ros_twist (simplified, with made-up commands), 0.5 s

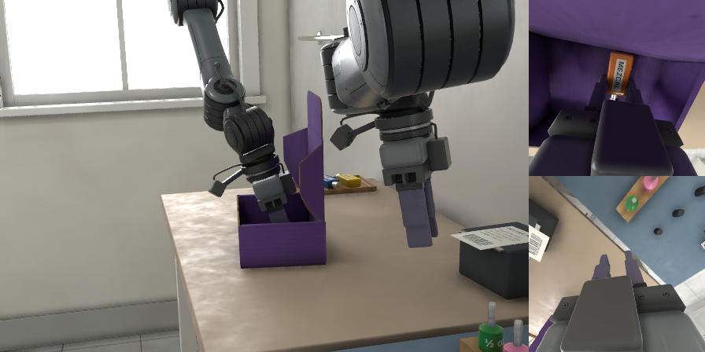R 209 -154 938, 14 -11 -98, -66 -75 -1, 30. L 156 228 824, 29 -7 -96, -24 -97 0, 35. Base. Camera -196 -833 1182, 28 94 -21, 96 -29 -3

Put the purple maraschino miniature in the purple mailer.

right_twist: {linear: {x: 0.000, y: 0.000, z: 0.000}, angular: {x: 0.00, y: 0.00, z: 0.00}}
right_gripper: {position: 0.030}
left_twist: {linear: {x: 0.001, y: 0.000, z: -0.002}, angular: {x: 0.00, y: 0.00, z: 0.00}}
left_gripper: {position: 0.050}
cmd_vel: {linear: {x: 0.000, y: 0.000}, angular: {z: 0.000}}
